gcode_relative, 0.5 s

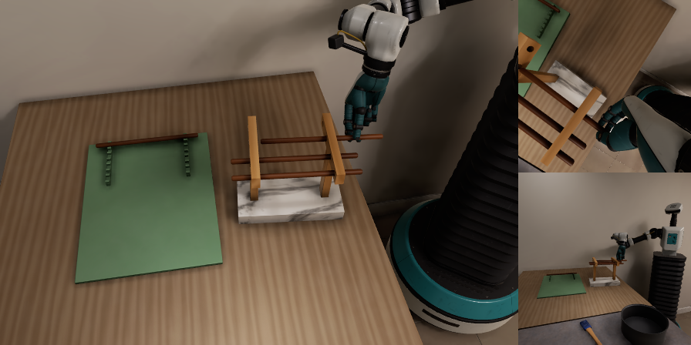R 489 -441 198, 75 31 -58, -45 -41 -79, 6, tips 16 39 125, 22 61 126, 3 59 125, -10 40 66, -21 39 59. Base. Camera 1218 -305 924, -57 -29 -77, -46 89 1

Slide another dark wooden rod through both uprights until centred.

G91 G1 X1.1 Y-2.4 Z0.6 A0.0 B0.0 C0.0 S0.0
